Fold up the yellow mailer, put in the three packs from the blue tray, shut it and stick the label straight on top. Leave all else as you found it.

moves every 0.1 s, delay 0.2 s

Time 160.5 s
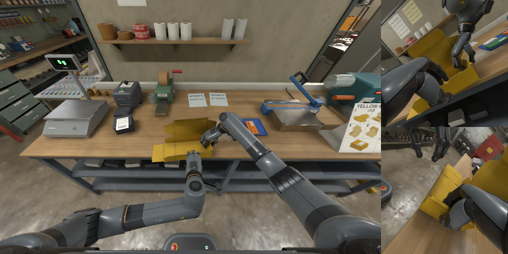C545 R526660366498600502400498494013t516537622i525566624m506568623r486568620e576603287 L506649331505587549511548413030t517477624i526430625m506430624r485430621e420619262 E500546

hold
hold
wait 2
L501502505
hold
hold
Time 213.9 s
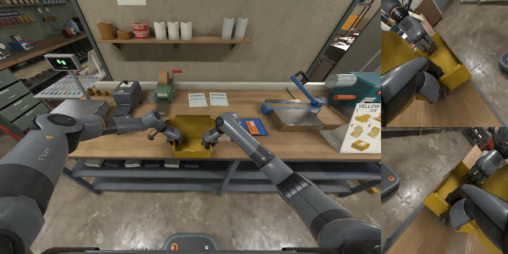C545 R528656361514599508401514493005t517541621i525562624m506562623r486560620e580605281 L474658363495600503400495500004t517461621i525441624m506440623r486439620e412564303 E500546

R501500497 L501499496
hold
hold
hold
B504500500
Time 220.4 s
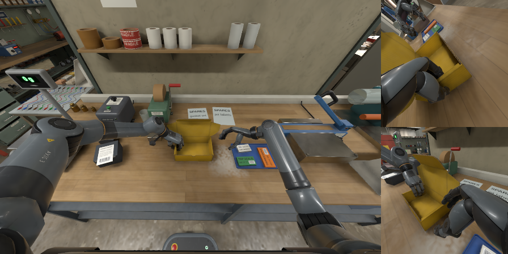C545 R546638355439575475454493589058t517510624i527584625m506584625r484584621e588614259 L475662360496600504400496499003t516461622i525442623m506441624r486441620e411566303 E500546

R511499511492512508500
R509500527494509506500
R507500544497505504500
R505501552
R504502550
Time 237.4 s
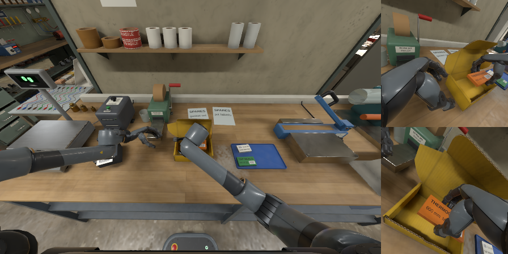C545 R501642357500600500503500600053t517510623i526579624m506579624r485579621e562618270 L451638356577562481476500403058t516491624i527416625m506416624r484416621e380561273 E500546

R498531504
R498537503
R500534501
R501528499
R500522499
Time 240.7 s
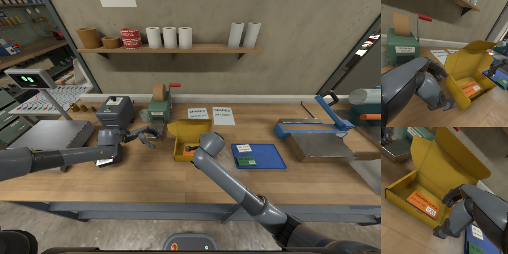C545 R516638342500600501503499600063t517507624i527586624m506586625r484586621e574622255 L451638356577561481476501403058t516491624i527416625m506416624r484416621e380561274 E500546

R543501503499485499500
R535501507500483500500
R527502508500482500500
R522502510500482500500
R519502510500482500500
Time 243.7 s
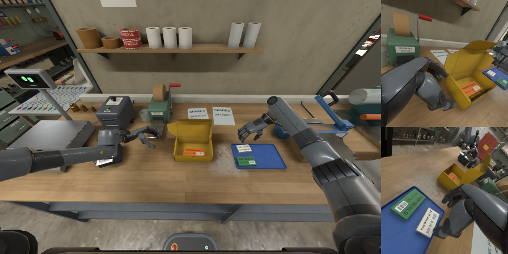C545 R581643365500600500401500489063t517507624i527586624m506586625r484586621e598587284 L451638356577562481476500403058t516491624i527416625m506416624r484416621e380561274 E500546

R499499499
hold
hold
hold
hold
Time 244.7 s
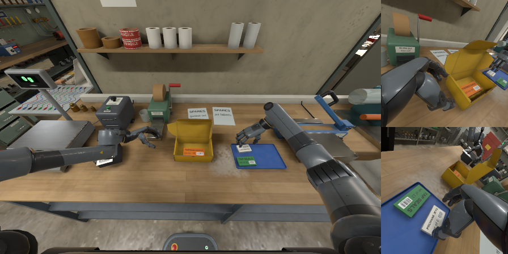C545 R581652364500600500401500488072t517503624i528592625m506592625r483591621e596589284 L451638356577562481476500403058t516491624i527416625m506416624r484416621e380561274 E500546

R500516500
R500512500
R500509500
R500505500
hold
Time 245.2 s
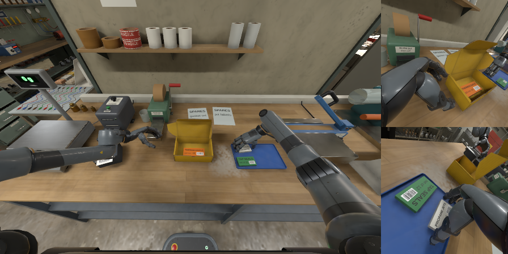C545 R582664363500600500401500488094t517491623i529602625m506602625r482602621e591591287 L451638356577562481476500403058t516491624i527416625m506416624r484416621e380561274 E500546

hold
Rt500507500i499494500m500495500r500495500
hold
Rm500495500r500495500
Rt500505500i500495500m500494500r500495500
Rt500506500i499495500m500494500r500495500
Rt500507500i499495500m500494500r500495500
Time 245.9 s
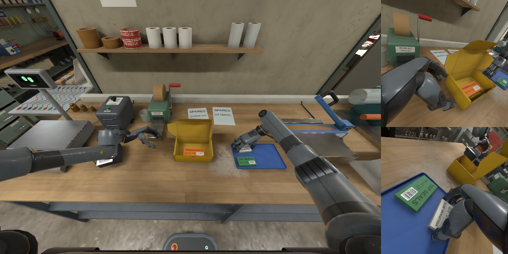C545 R581665363500600501401500488083t517498623i528596625m506600624r483597621e591591287 L451638356577562481476500403058t516491624i527416625m506416624r484416621e380561274 E500546

Rt500501500i500500501m500494501r500495500
Rm500494500r500499500
hold
Rt500503501i500502500m500500501
Rt500510501i500498500m500499501r500499500
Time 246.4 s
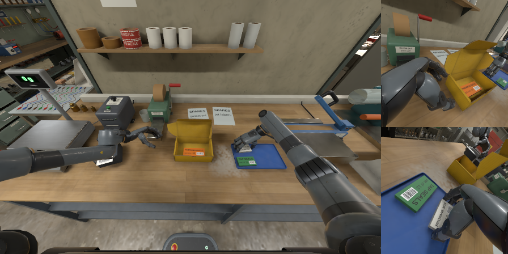C545 R581665363500600501401500488078t517500623i528594625m506594624r483592621e591591287 L451638356577562481476500403058t516491624i527416625m506416624r484416621e380561274 E500546

Rt500516501i500495500m500497501r500498500
Rt500519500i499492500m500494500r500497500
hold
R500490500r500496500
R500468500
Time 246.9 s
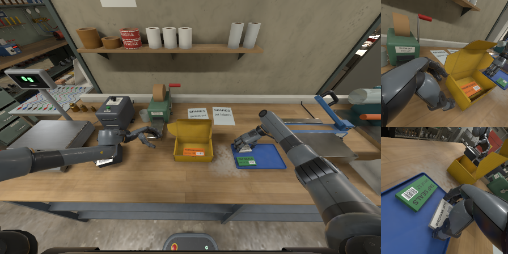C545 R581665363500600501401500488075t517502624i528594625m506594624r483593621e591591287 L451638356577562481476500403058t516491624i527416625m506416624r484416621e380561274 E500546

R498453499500502500500
R493451495500507500500
R489460493500512500500
R485475491500515500500e520501476
R484487490499517501500
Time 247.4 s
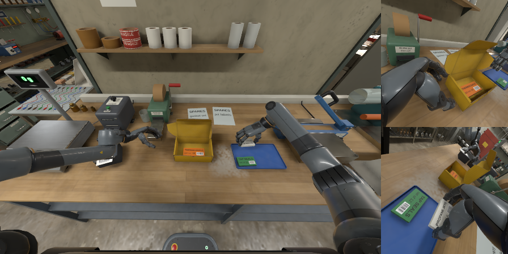C545 R579646362501600501400501495075t517502624i528594625m506594624r483592621e599590280 L451638356577562481476500403058t516491624i527416625m506416624r484416621e380561273 E500546

R483494490499518501500
R483496491500518500500
R483497490500518500500
R483498489500518501500
R484499490501518501500
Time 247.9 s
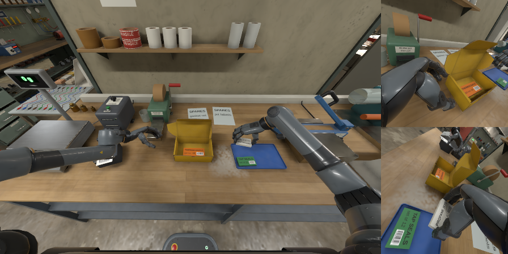C545 R571640357501600500404501527075t517502624i528594625m506594624r483592621e607592267 L451638355577561481476500403058t516491624i527416625m506416624r484416621e380561273 E500546

R484499490500518500500
R483499490500518500500
R483499490500518500500
R483498490500518500500
R483498490500518500500
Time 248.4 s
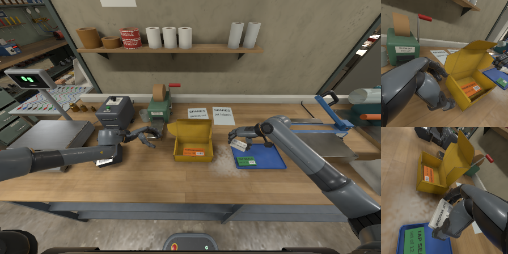C545 R562639351501600500419500558075t517502624i528594625m506594624r483592621e610596256 L451638356577562481476500403058t516491624i527416625m506416624r484416621e380561273 E500546

R483499490500518500500
R483499490500518500500
R483498490500518500500
R483499490500518500500
R483499490500518500500
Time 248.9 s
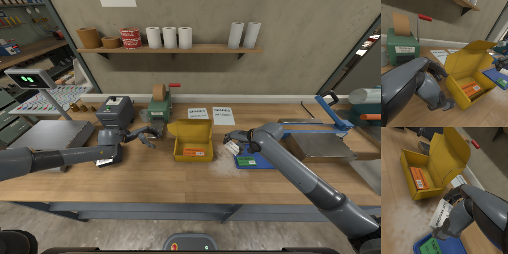C545 R553638346501600500443501582075t517502624i528594625m506594624r483592621e608601248 L451638356577562481476500403058t516491624i527416625m506416624r484416621e380561273 E500546

R482498490500518500500
R482498491500518500500
R480499491500518500500
R477499491500518499500
R469499493500517499500
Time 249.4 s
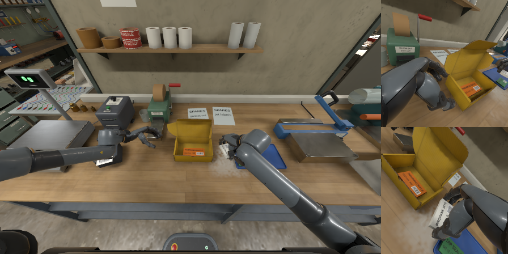C545 R543638341500600500475500597075t517502624i528594625m506594624r483592621e600609245 L451638356576562481476500403058t516491624i527416625m506416624r484416621e380561274 E500546

R461499496500516500500
R454501501500512500500
R451502507500506500500
R452504515
R456506523
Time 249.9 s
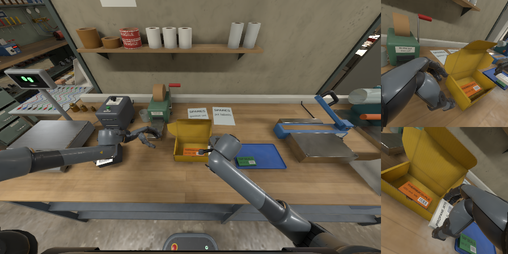C545 R523638339500600500503500600075t517502624i528594625m506594624r483592621e584618251 L451638356576562481476500403058t516491624i527416625m506416624r484416621e380561274 E500546

R462508532t501516500i500492501
R467509539
R477507532
R490503516
hold
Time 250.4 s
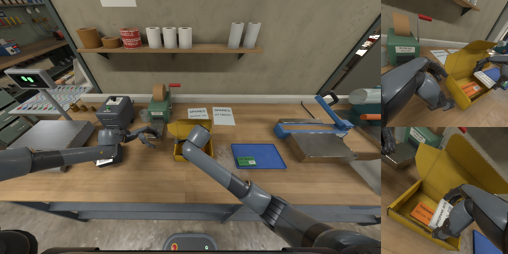C545 R502641354500600499503501600075t517502624i528594625m506594624r483592621e566618268 L451638355576562481476500403058t516491624i527416625m506416624r484416621e380561273 E500546

hold
R502500499501500500500
hold
hold
R500518503
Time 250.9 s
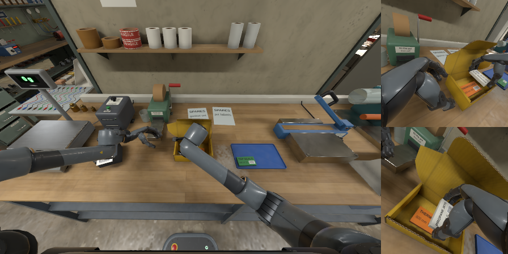C545 R500642357500600500503500600075t517502624i528594625m506594624r483592621e563617272 L451638356576562481476500403058t516491624i527416625m506416624r484416621e380561274 E500546

R501535504e502502496
R501537502e502502496
R501531501
R500523500
R499516499
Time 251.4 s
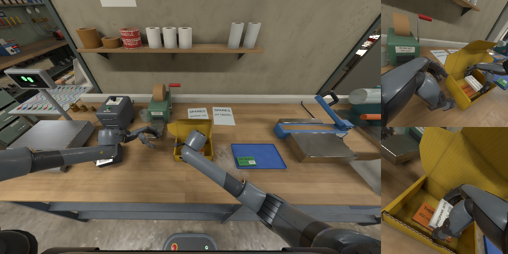C545 R501655358501600500503500600075t517502624i528594625m506594624r483592621e564618270 L451638355576562481476500403058t516491624i527416625m506416624r484416621e380561273 E500546

R500508499
hold
R501500500
hold
Rt500512500i500494501m500495500
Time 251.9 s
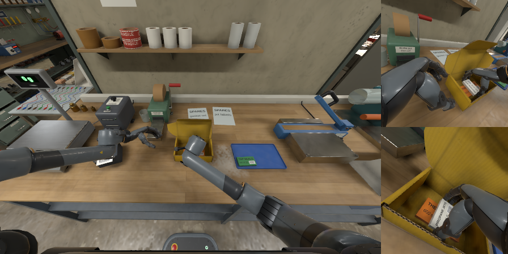C545 R501661358500600500503500600075t517502624i528594625m506594624r483592621e564619268 L451638356577562481476500403058t516491624i527416625m506416624r484416621e380561273 E500546

R500500500t500504500i500498500m500498500r500499500
R500497500t500499500i500501500m500501500r500501500
R500478500t500499500i500502500m500502500r500502500
R501457498t500499500i500502500m500502500r500502500
R507453489t500498500i500502500m500503500r500503500
R514462478t500496500i500503500m500503500r500505500e515501493
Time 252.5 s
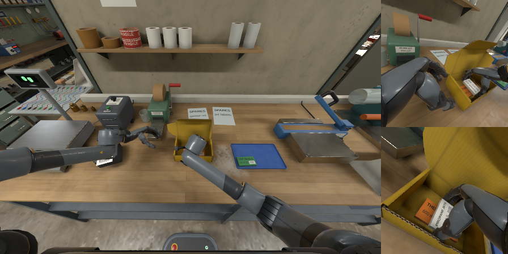C545 R501657358500600500503500600079t517500623i528595625m506595624r483593621e564618269 L451638355577562481476500403058t516491624i527416625m506416624r484416621e380561273 E500546

R523475468t500496500i500502500
R531484463m500501500
R539490467
R545494475
R550497484
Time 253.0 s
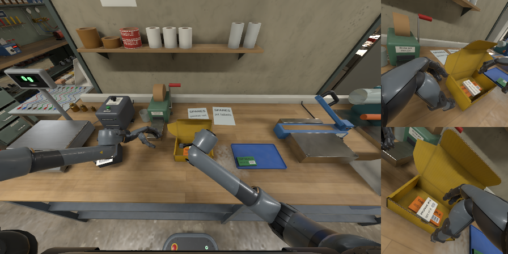C545 R508640348500600501503499600086t517496623i528598625m506598624r483598621e573619262 L451638355577561481476500403058t516491624i527416625m506416624r484416621e380561273 E500546

R552499491
R553502497499499500500e533488475
R553504500e531485477
R553505503500498499500
R552506505500498499500
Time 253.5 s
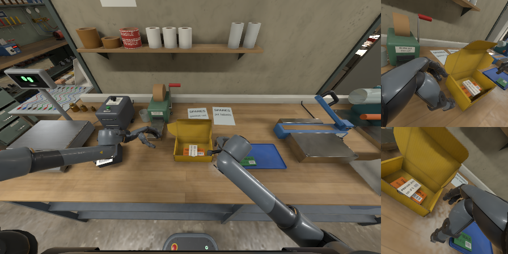C545 R536638338500600500502500600086t517495623i528598625m506598624r483599621e590617245 L451638356577561481476500403058t516491624i527416625m506416624r484416621e380561274 E500546

R552508507500498500500
R552508508500497500500
R552508507
R548506507500498500500
R530504504
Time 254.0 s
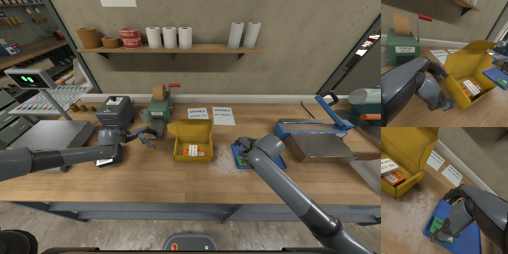C545 R565641341500600500498500600086t517495623i528598625m506598624r483599621e603608235 L451638356577561481476500403058t516491624i527416625m506416624r484416621e380561274 E500546

R511501501
hold
hold
hold
hold
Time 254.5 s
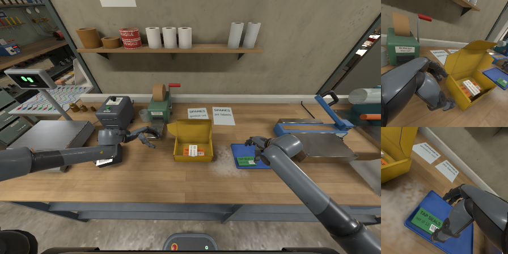C545 R579643343500600500496500600086t517495623i528598625m506598624r483599621e607604233 L451638356577562481476500403058t516491624i527416625m506416624r484416621e380561273 E500546

R498523499t500507500i500495500m500494500r501494500
R495543498t500511500i499490500m500488500r501488500
R495543497t500506500i499490499
R498532499t500505500i500497500m500495500r501494500
R500521502
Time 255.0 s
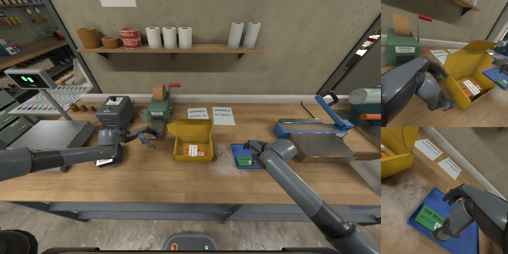C545 R577652342500600500496500600075t517501624i528593625m506593624r483593621e604607232 L451638356576562481476500403058t516491624i527416625m506416624r484416621e380561274 E500546

R500512504t500507500i500499500m500499500
R500509505t500502500i500498500m500499500
R499508504t500504500i500499500m500498500
R500508501t500501500i500499500m500500501
Rm500500501
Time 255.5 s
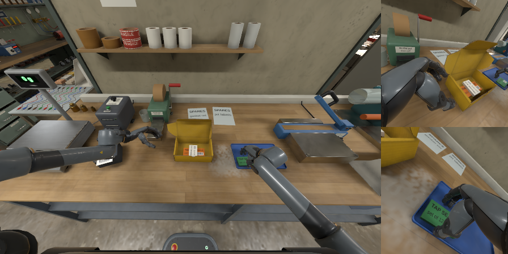C545 R577663344500600500496500600065t517506623i527588625m506587624r484587621e601610233 L451638356576562481476500403058t516491624i527416625m506416624r484416621e380561274 E500546

Rt501503501m500501500
Rt501504501i500499500
Rt501505501
R500503498
R500499499t501506500
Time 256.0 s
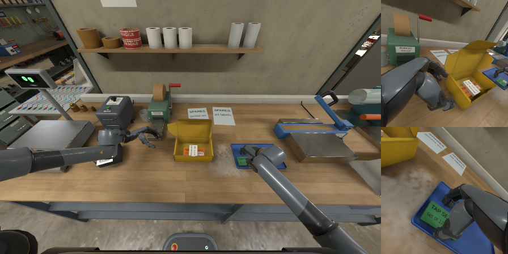C545 R577663345500600499496501600067t516504623i527587625m506587625r484587621e601610234 L451638356577561481476501403058t516491624i527416625m506416624r484416621e380561274 E500546

R500498502t502505500
R500499504
R499500504t500499500
R499501504t499498500
R500504503t499497500
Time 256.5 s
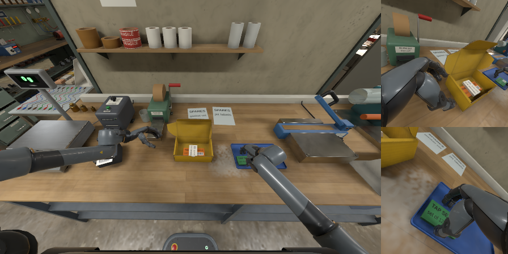C545 R577663345500600499496501600061t517509624i527587625m506587625r484587621e601610234 L451638355576562481476500403058t516491624i527416625m506416624r484416621e380561273 E500546

R500507502
hold
R500501500
hold
hold
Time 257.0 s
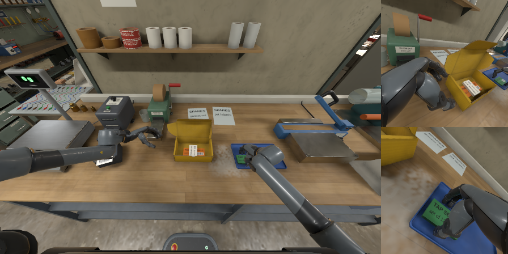C545 R576664346500600500496500600064t517507624i527587625m506587624r484587621e600611235 L451638356576562481476500403058t516491624i527416625m506416624r484416621e380561273 E500546

Rt500502500i500497500m500497500r500497500
Rt500505500i500495500m500495500r500495500
Rr500495500
Rt500504500i500495500m500495500r500495500
Rt500504500i500495500m500495500r500495500
Rt500504500m500495500r500495500
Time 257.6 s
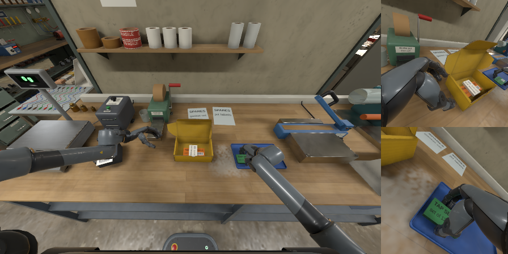C545 R576664346500600500496500600056t517511624i527582625m506583624r484582621e600611235 L451638356577562481476500403058t516491624i527416625m506416624r484416621e380561273 E500546

Rt500499500i500501500m500495500r500495500
Rt500503500i500499500m500501500
Rt501510499i500495499m500499499r500499500
Rt501517498i499492499m500498499r500499500
Rt501517498i499491499m500496499
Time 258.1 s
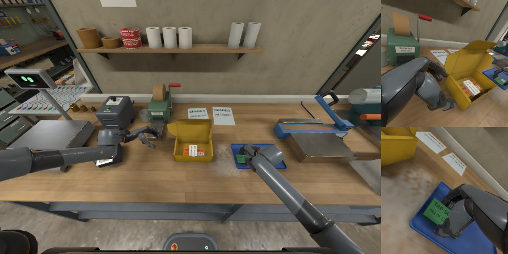C545 R576664346500600500496500600053t517510624i527581625m506579625r485577621e600611235 L451638356577562481476500403058t516491624i527416625m506416624r484416621e380561274 E500546

Rt500517498i499490499m500494499
R500497500
R500478500
R499457500t501516498m500495500
R493449498500501500500
R483453496
